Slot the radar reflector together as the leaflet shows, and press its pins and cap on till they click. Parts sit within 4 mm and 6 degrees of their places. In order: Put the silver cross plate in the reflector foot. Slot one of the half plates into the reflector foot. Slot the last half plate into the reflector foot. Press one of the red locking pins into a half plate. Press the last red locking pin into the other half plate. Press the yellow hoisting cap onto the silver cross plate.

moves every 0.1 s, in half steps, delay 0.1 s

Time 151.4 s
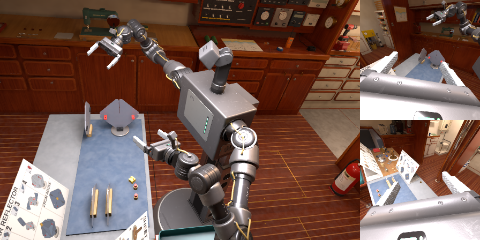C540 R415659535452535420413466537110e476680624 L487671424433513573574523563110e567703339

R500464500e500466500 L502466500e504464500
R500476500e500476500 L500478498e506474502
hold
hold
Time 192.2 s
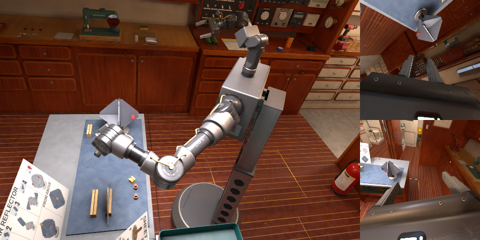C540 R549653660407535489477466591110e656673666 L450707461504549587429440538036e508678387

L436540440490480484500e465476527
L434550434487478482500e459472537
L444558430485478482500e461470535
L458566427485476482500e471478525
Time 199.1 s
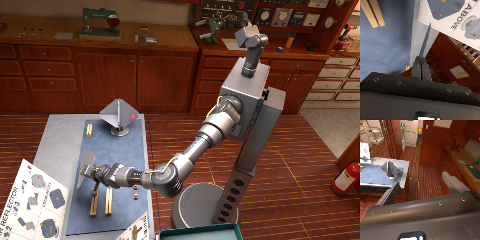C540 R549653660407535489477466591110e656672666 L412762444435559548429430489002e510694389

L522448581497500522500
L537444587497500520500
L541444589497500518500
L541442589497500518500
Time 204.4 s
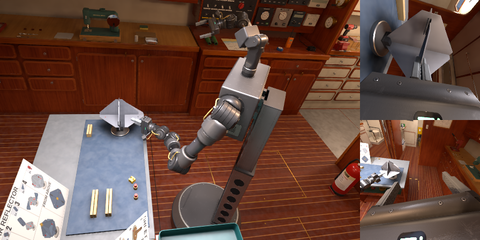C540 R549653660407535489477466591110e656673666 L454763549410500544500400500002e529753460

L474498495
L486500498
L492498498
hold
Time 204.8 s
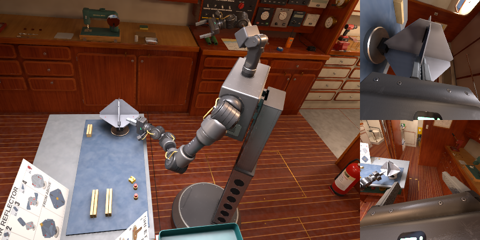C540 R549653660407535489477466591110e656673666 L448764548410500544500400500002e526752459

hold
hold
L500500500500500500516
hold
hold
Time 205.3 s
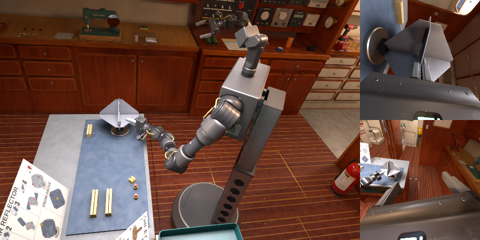C540 R549653660407535489477466591110e656673666 L448763548410501544499400500002e526751459

hold
hold
hold
L504500496
L512500492
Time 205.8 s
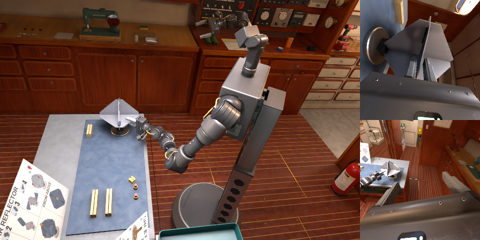C540 R549653660407535489477466591110e656673666 L448763548410501544500400500018e526751459

L526500487
L547500477e517508475
L559500468500500500506
L563500464498502502500
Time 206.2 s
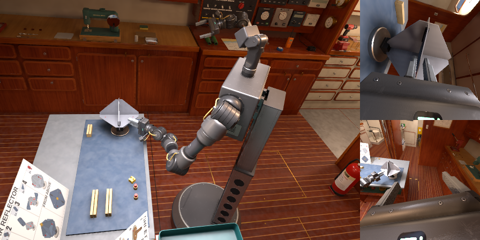C540 R549653660407535489477466591110e656673666 L453763546410501544499400500018e528753456

L555500464494504502515
L537500463490508504500
L521500461484510504505
L511502456478514503500
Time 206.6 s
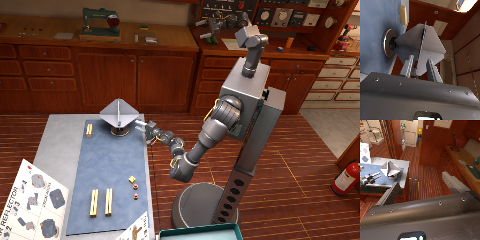C540 R549653660407535489477466591110e656673666 L464763537412502547501400506040e531753442

L508502450474518505500
L506504446470522505500
L506504442468522505500
L506504440468522505500
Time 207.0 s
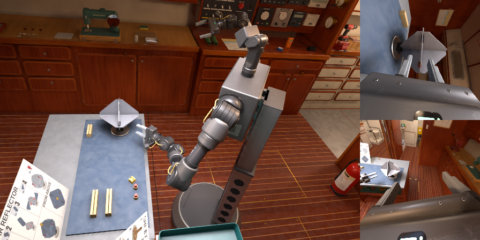C540 R549653660407535489477466591110e656673666 L466764528417508556505403522040e527747429

L508504440470522505500e465430413
L508504440470522505500
L506504440468522505500
L506506438468524505500
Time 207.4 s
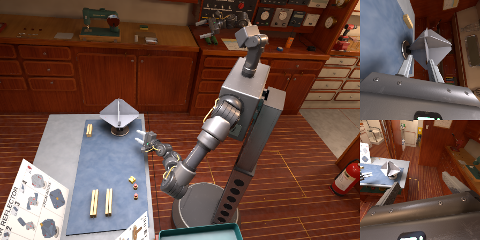C540 R549653660407535489477466591110e656673665 L468765516426519565513410542040e521734411

L508504438468524505500
L508504438468522505500
L508506440468522505500
L506510438468522505500
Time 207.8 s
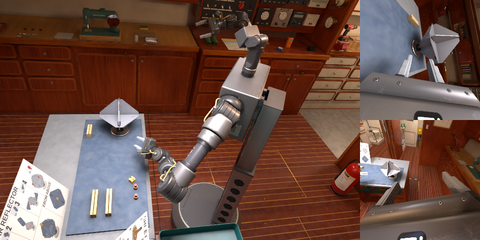C540 R549653660407535489477466591110e656673665 L469766503436532570525423559040e517718397

L506514438468522505500
L508518440468522503500
L508522438468522503500
L506522438468522505500
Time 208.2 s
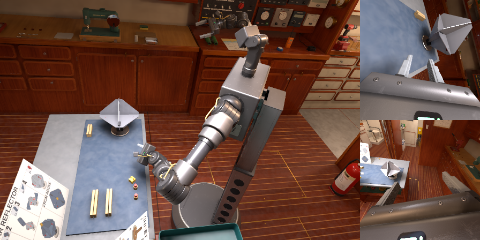C540 R549653660407535489477466591110e656673665 L470769490445546570537439570040e517704388

L506524438468522505500
L506522438468522505500
L506522438468522505500
L506522436468522505500
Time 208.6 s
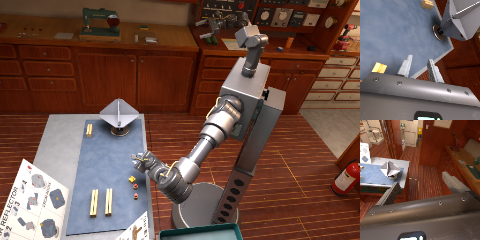C540 R549653660407535489477466591110e656673665 L472773478454560565551457575040e518694383

L506524438468522503500
L506524438468522503500
L506522436468522505500
L508522436468522505500
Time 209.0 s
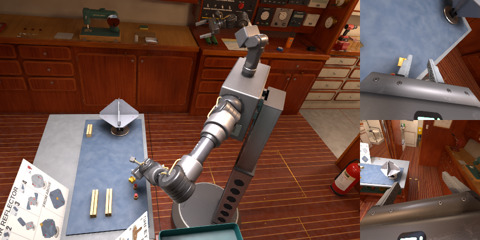C540 R549653660407535489477466591110e656673665 L473778465462573557564476573040e519687380

L506520438468520505500
L504518444472518503500
L503516454478514503500
L503510468484510502500
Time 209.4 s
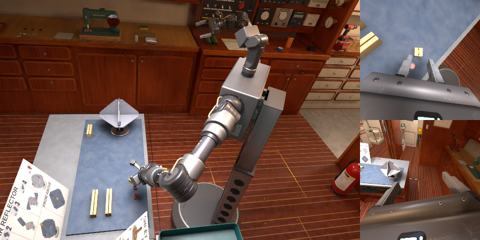C540 R549653660407535489477466591110e656673666 L474782452466583545574494566040e520683379

L502506484490506502500
L500502494
hold
L500500500
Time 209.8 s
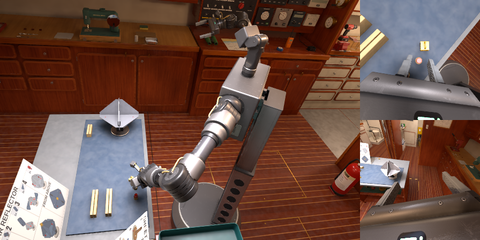C540 R549653660407535489477466591110e656673666 L475784448467586540578501563040e520682378

hold
L500500500500500500497
L498506502
L498514504500500498492
L496526508
L494534508
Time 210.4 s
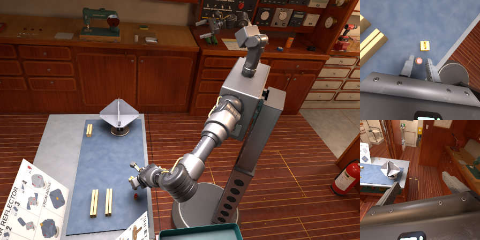C540 R549653660407535489477466591110e656673666 L474785448468586540578500563031e520683379

L494532508
L496520504
hold
L502502500
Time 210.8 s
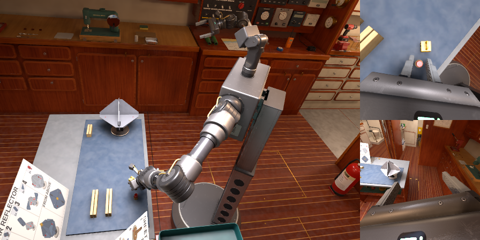C540 R549653660407535489477466591110e656673666 L473791449468586540578500563031e518688381

L502500500500500500469
hold
hold
hold
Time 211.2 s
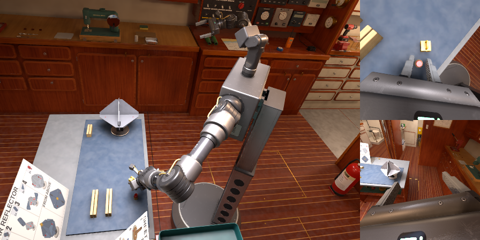C540 R549653660407535489477466591110e656673666 L473791449468586540578500563024e518688381

hold
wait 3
L500496500
L500488500
L500476500
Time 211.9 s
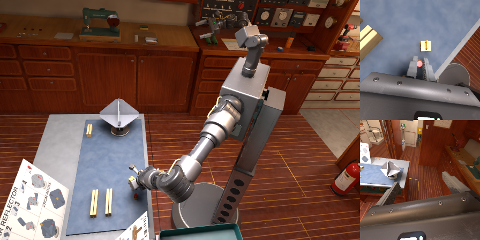C540 R549653660407535489477466591110e656673666 L473791449468586540578500563015e518688381

L500466504
L498456516
L493450530500502500500
L490446554500504500500
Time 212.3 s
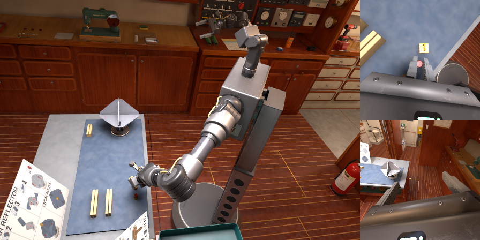C540 R549653660407535489477466591110e656673666 L473783451468586540578500563015e519684380

L488446574500506500500
L485446588500506498500e459514531
L483446594500506498500e449518542
L483450596500506500500e444520550
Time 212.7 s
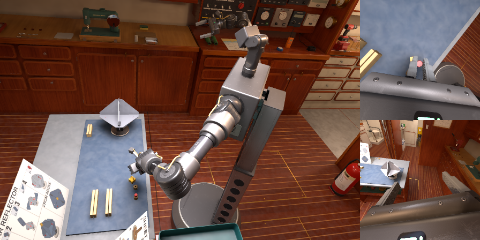C540 R549653660407535489477466591110e656673666 L470772467470586542580499560015e511686386

L483452598500508500500e440522560
L485458600500510500500e438522568
L485464602500512500500e436518576
L483468604500512500500
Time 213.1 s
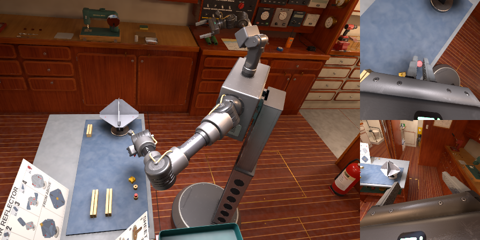C540 R549653660407535489477466591110e656672666 L468764484472586543583499555015e502690395

L483472604500514500500
L485474606500514500500
L485474606500516500500
L483476606500516500500
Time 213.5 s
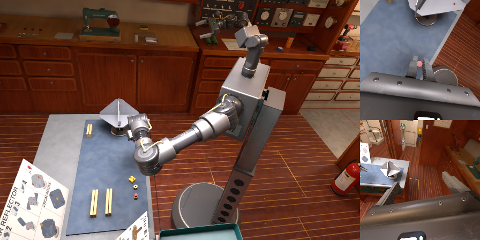C540 R549653660407535489477466591110e656672666 L464758506476586546588499547015e490693413

L483478606500516500500
L485486606500518502500
L485494608500520502500
L485500608500520500500
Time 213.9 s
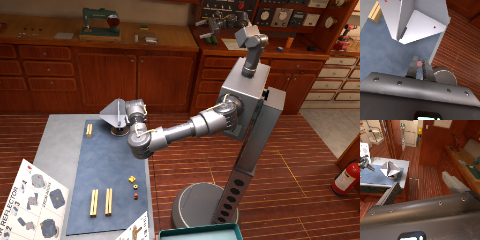C540 R549653660407535489477466591110e656672666 L461754528482586548593499536015e481693434

L485502606500520500500
L487504596500520502500
L490504580500518502500
L492502556500512500500
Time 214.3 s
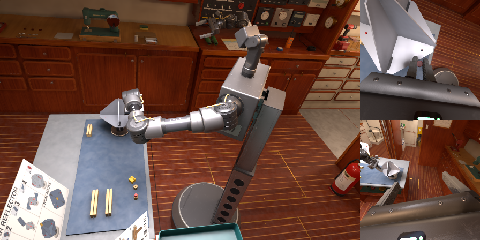C540 R549653660407535489477466591110e656672666 L458754549489586550598500522015e478693455

L495500532502506500500
L498500514
hold
hold
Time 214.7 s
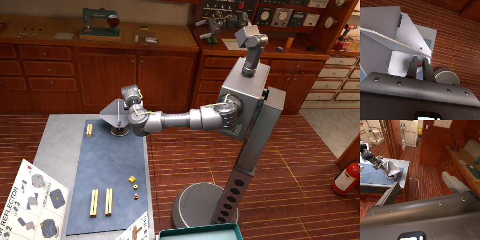C540 R549653661407535489477466591110e656673666 L456754558492586551599500516015e477692463

hold
hold
L500502500
L500506498498502500500
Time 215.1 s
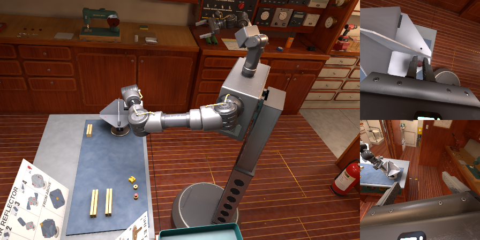C540 R549653660407535489477466591110e656673666 L456754558492586551599500516015e477692463

L502508498
L502510500
L500512500
L500512500
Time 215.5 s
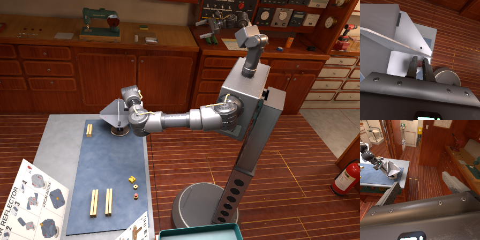C540 R549653660407535489477466591110e656673666 L457756558492586550599500515015e478693464

L500510498
L500510498
L500510500
L500512500
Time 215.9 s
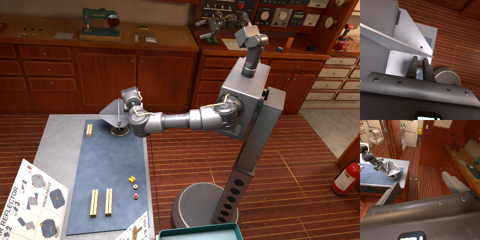C540 R549653660407535489477466591110e656673666 L457758558492586551599500515015e478694464

L500514500
L500516498
L500514498
L500516498
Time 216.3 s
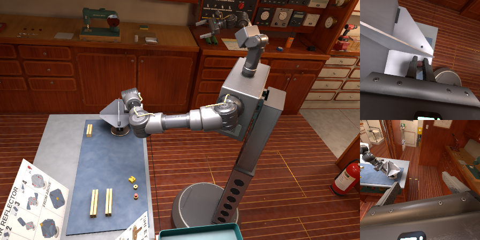C540 R549653660407535489477466591110e656673666 L457760558492586551599500515015e478695464

L500518498
L500520498
L500522500498500500500
hold
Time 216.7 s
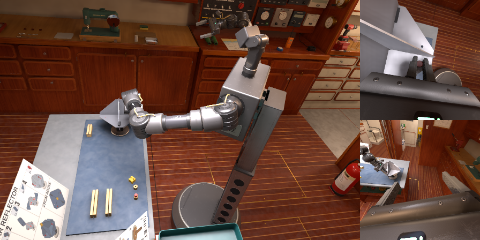C540 R549653660407535489477466591110e656673666 L457761558492586551599500515015e479696464

L500510498
L500506498
L500502498
L500498498
L500496498
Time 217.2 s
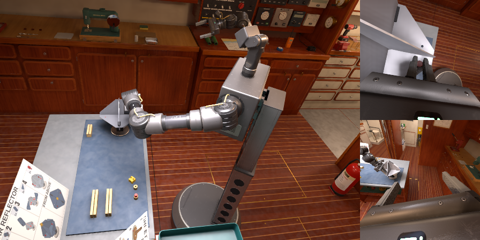C540 R549653660407535489477466591110e656673666 L457761558492586551599500515015e479696464

hold
hold
L500496498500500500510
hold
hold
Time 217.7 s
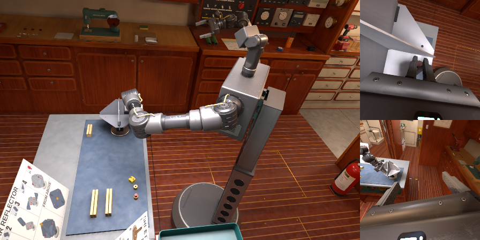C540 R549653660407535489477466591110e656672666 L457761558492586551599500515016e478696464

hold
L500496498
L500486496
L502470488
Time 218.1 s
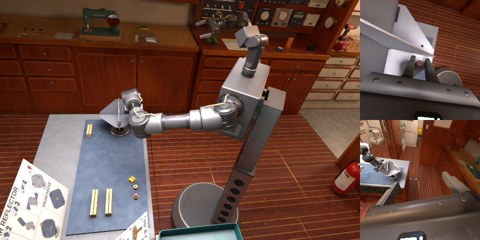C540 R549653660407535489477466591110e656672666 L457761557492586551599500515025e478695463

L505454476500498500500
L507450458502496498503
L510458438502490496500
L514480420504484494507
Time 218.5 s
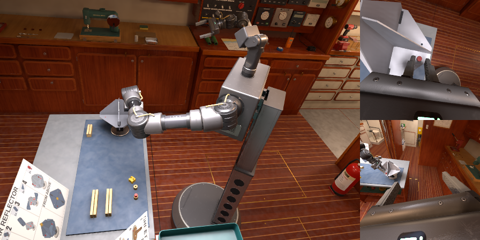C540 R549653661407535489477466591110e656673666 L457752553491586551599500517025e477691458

L517504408506478492500
L517522398508472490505
L517530394510470490500
L519534391508470490503
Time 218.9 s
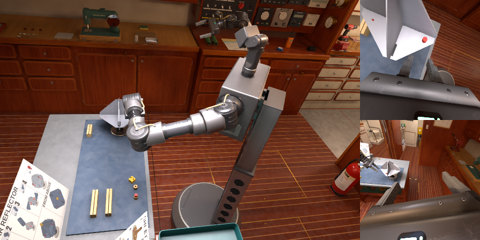C540 R549653660407535489477466591110e656673666 L460751535487584553595494531037e480693438

L519534391506470492500
L519532395504470494500
L519536391502468496500e555496402
L517534392500470498500e555488410
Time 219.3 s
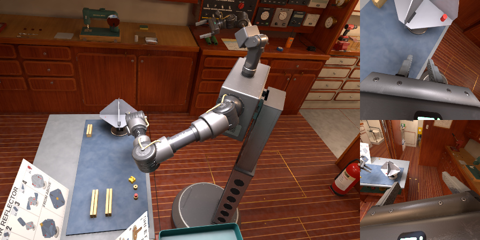C540 R549653660407535489477466591110e656673666 L465759510479582553584487553040e493697410

L517534390498470498500
L517534390498470498500
L517534390498470498500
L517534390496472500500
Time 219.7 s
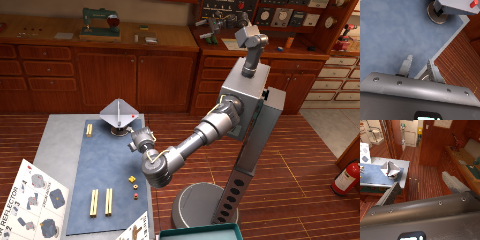C540 R549653660407535489477466591110e656673666 L468765490470583547572487568040e502694397

L517534390494472500500
L519536389494474502500
L519536387492476502500
L519534389492478504500
